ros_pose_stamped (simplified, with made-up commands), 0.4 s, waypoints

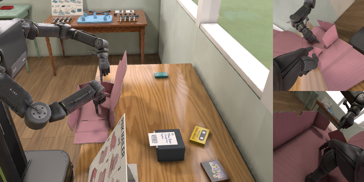R 485 -13 792, 0 1 -100, -3 100 1, 58, tips 14 -9 102, 13 86 105, 5 37 62, -9 34 55, -18 33 50. L 503 226 846, 8 2 -100, -7 100 1, 0, tips 22 -70 73, 23 -121 82, 5 -34 54, -8 -32 49, -20 -31 46. Base. Camera 664 -1099 1567, 3 85 -53, 100 -4 -1
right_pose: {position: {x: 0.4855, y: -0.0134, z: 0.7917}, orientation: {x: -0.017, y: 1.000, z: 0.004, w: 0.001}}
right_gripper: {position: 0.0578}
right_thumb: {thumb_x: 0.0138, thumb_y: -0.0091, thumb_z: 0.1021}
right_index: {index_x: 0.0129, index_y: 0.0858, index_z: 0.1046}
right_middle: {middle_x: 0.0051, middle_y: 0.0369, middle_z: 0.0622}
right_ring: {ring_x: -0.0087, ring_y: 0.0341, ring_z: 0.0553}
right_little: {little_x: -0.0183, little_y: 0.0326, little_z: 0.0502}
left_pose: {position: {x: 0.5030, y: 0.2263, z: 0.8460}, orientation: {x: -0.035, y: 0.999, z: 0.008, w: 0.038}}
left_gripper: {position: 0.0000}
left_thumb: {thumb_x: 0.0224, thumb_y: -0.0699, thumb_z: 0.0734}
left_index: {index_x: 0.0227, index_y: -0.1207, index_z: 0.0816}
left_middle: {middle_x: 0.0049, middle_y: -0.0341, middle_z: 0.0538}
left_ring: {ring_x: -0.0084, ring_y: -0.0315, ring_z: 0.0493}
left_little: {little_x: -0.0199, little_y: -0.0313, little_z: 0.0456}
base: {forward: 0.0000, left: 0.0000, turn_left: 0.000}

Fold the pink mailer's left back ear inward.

right_pose: {position: {x: 0.4857, y: -0.0160, z: 0.7826}, orientation: {x: -0.016, y: 1.000, z: 0.002, w: 0.001}}
right_gripper: {position: 0.0428}
right_thumb: {thumb_x: 0.0109, thumb_y: -0.0060, thumb_z: 0.1024}
right_index: {index_x: 0.0132, index_y: 0.0755, index_z: 0.1067}
right_middle: {middle_x: 0.0051, middle_y: 0.0369, middle_z: 0.0621}
right_ring: {ring_x: -0.0087, ring_y: 0.0341, ring_z: 0.0551}
right_little: {little_x: -0.0180, little_y: 0.0327, little_z: 0.0505}
left_pose: {position: {x: 0.5203, y: 0.1999, z: 0.8348}, orientation: {x: -0.060, y: 0.985, z: -0.159, w: 0.026}}
left_thumb: {thumb_x: 0.0230, thumb_y: -0.0700, thumb_z: 0.0733}
left_index: {index_x: 0.0228, index_y: -0.1206, index_z: 0.0816}
left_middle: {middle_x: 0.0049, middle_y: -0.0337, middle_z: 0.0537}
left_ring: {ring_x: -0.0087, ring_y: -0.0317, ring_z: 0.0497}
left_little: {little_x: -0.0199, little_y: -0.0308, little_z: 0.0461}
base: {forward: 0.0003, left: 0.0000, turn_left: 0.000}
